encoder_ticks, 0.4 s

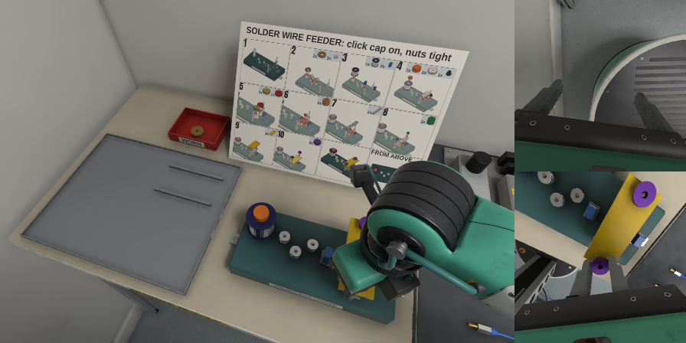R joints 78 67 -83 131 -96 89 -150, 423 -289 980, 0 1 -100, 56 -83 0, 25. L joints -32 8 -10 85 0 -43 1, 185 246 433, 16 -1 -99, -20 -98 -2, 110. Torso joints 667. Camera 262 -185 1434, 58 16 -80, 22 -97 -3
2935,2815,1102,3542,952,3066,338,25,1683,2142,1934,3019,2050,1554,2062,110,667

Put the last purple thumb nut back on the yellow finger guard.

2926,2815,1097,3542,940,3058,340,0,1683,2143,1934,3019,2051,1555,2062,110,667
